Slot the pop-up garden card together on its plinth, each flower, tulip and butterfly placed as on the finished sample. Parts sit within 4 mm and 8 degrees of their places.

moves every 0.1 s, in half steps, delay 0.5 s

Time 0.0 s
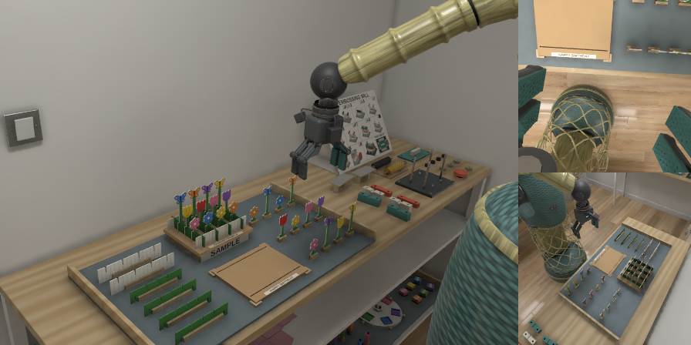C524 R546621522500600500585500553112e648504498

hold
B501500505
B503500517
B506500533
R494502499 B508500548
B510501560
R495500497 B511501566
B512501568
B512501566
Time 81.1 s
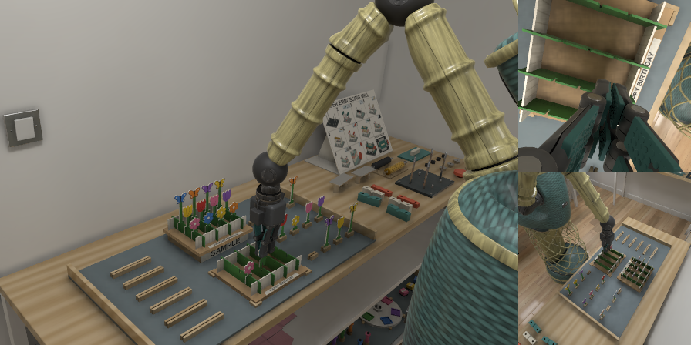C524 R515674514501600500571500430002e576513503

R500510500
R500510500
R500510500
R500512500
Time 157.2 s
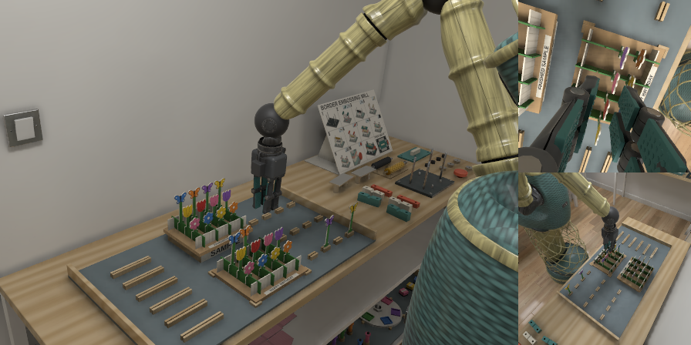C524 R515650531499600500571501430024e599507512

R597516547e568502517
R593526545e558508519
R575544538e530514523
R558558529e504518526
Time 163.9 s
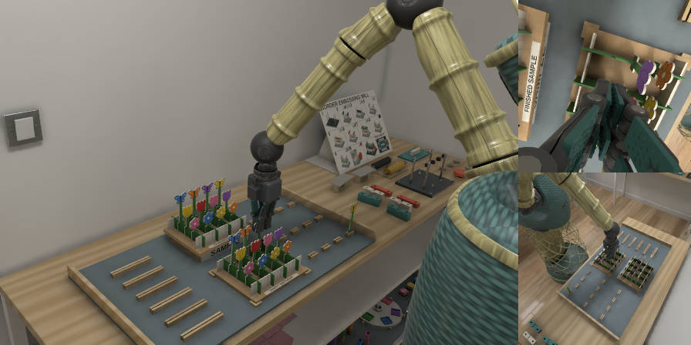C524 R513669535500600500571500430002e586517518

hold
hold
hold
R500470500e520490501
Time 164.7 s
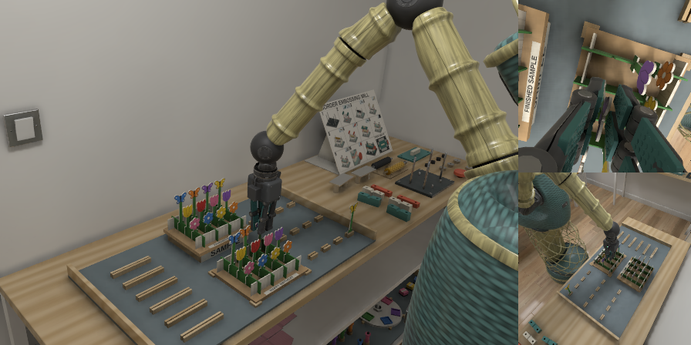C524 R513669535500600500571500430014e586517518

R572470541e575484514
R588492552e577492522
R590498554e575496524
R587500550e575498522
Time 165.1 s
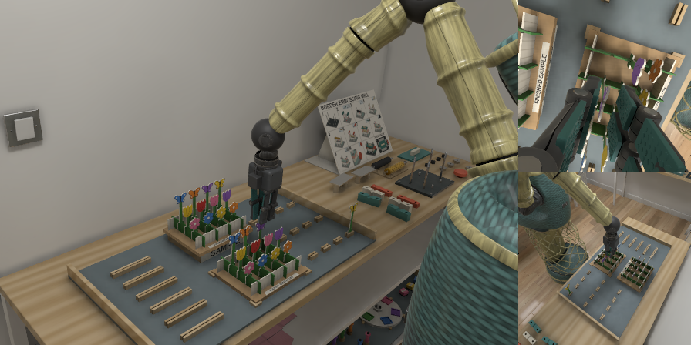C524 R514658535499600500571501430024e594512516

R587500548e572500518
R590500552e574502516
R590500554e573502514
R590500552e573506512
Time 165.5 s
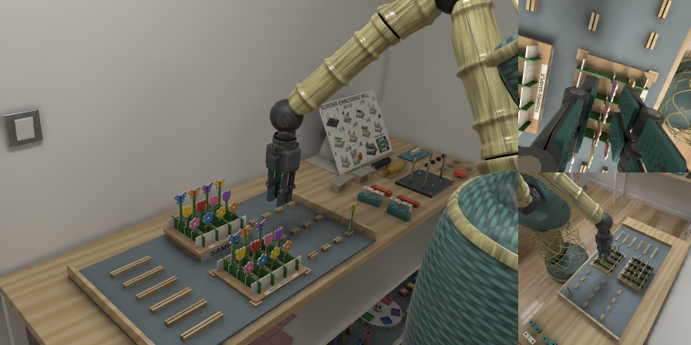C524 R527649543499600500571501430024e610508518

R590502552e571506511
R590506552e569510511
R590510552e565512512
R585520551e557516513
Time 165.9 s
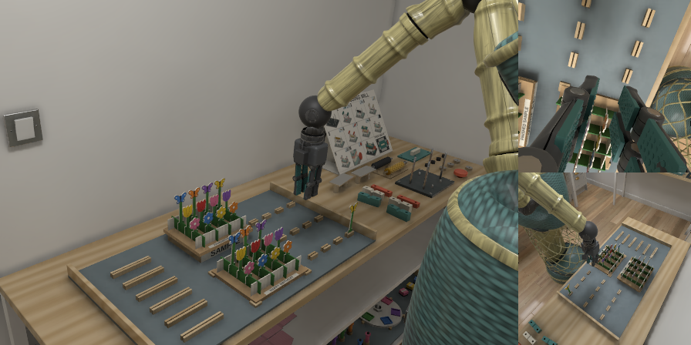C524 R546649554499600500571501430024e627508523

R583530549e549520516
R570542541e530522521
R554552530e510522525
R529552515e490520524
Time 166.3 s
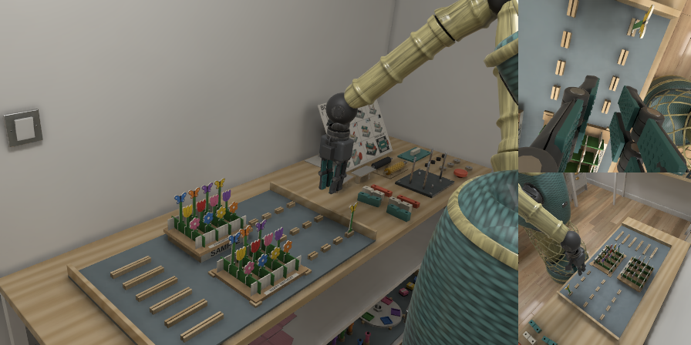C524 R563650564499600500571501430024e644509526

R511542506e479516520
R500522500e482508511
R500506498e490502504
Re496500501
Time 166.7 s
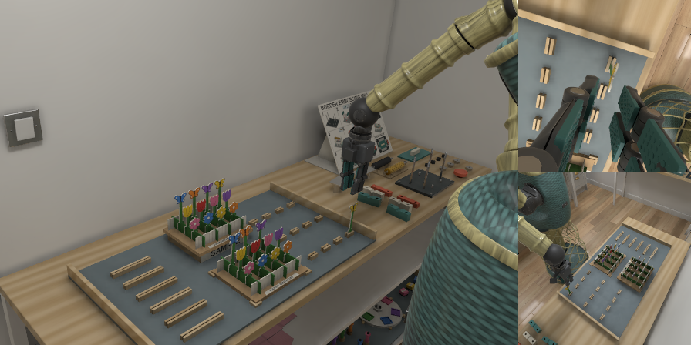C524 R581655575499600499571500430024e656514530

hold
R498502498
R498520498
R500540498500500498490
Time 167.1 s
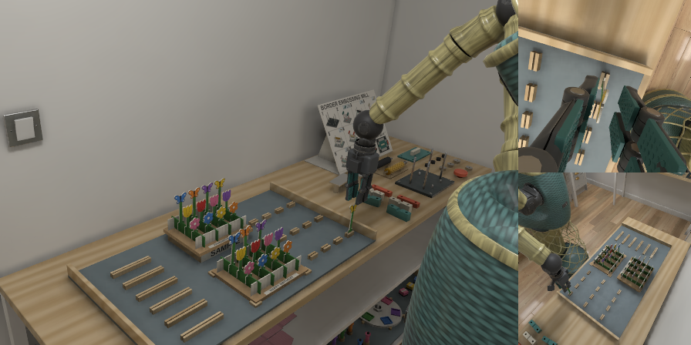C524 R587666578500600500571500430024e654517534

R500544500e477520522
R498536500e487518520
R500518498e494508511
Re496500503
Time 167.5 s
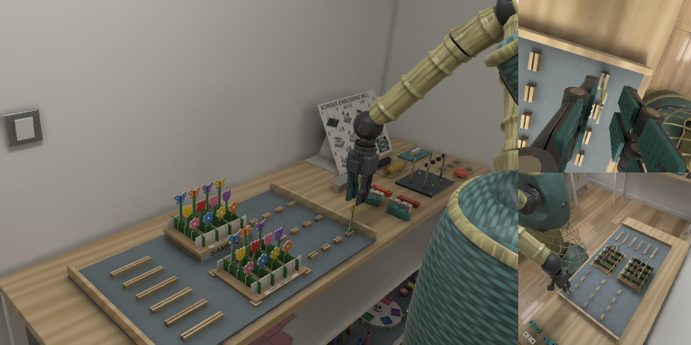C524 R587666578500600500571500430024e653517534

hold
R500498498500500500486
hold
R500500500
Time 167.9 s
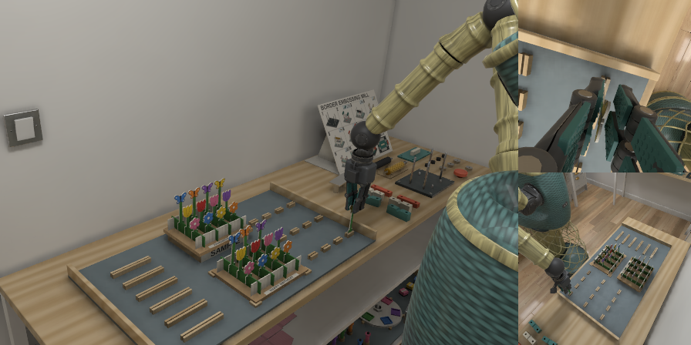C524 R587674578501600500571499430014e648521539

hold
hold
hold
R500472500
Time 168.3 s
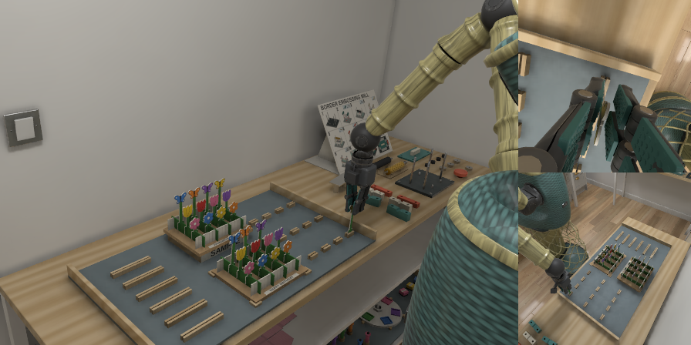C524 R587675578500600500571499430009e648521539

R495444497
R473432482e515472467
R446436470e491472469
R427456461500500500500e462476478
R414474456e445482485
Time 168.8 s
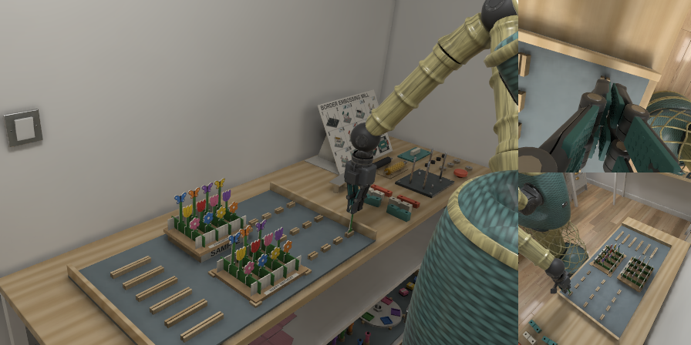C524 R587675578500600500571499430002e648521539

R411488452e434490491
R409492452e430492491
R409496452e430496491
R409498452500500502500e427498490
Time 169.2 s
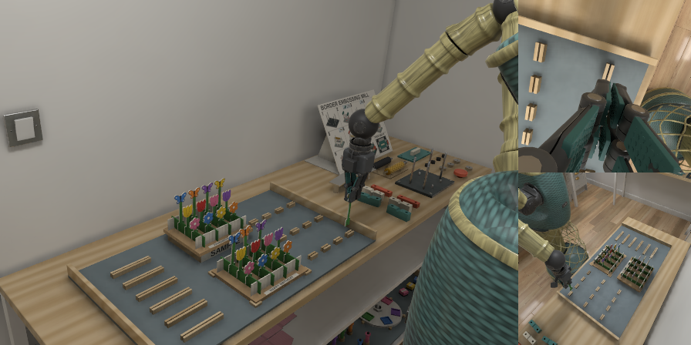C524 R581662575500600500571500430002e650515533

R409500452e427500488
R411500452e427500488
R411502450e427504486
R411500454e430506483
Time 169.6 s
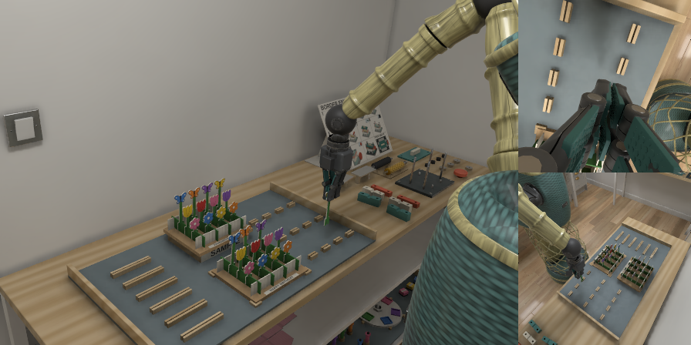C524 R562658565501600500571500430002e635512529

R416502457e433508485
R427504461e441508487
R451512474500500502500e456510493
R475520486e469510499
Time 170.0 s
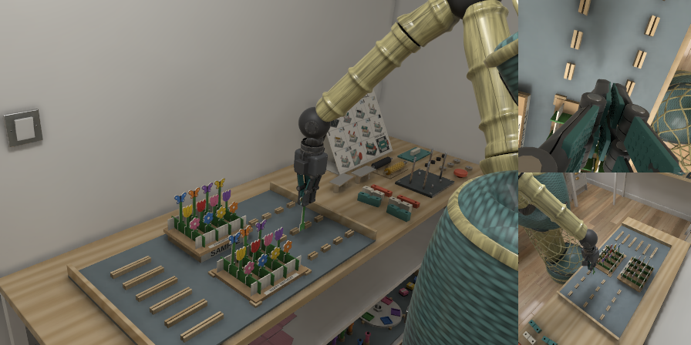C524 R543658555500600500571500430002e618511526

R491514495e487508504
hold
hold
hold
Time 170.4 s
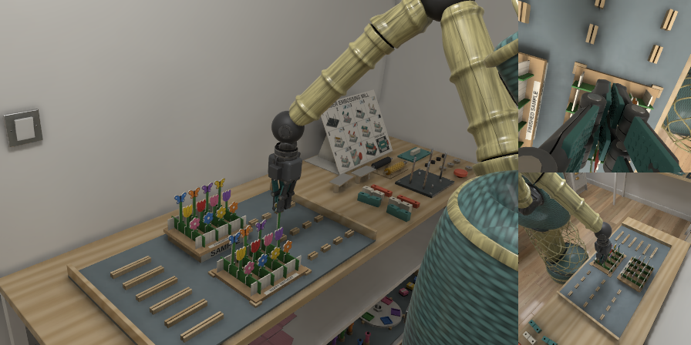C524 R527659546500600500571500430002e603512522

R500502500
R500506500
R500510500
R500510500
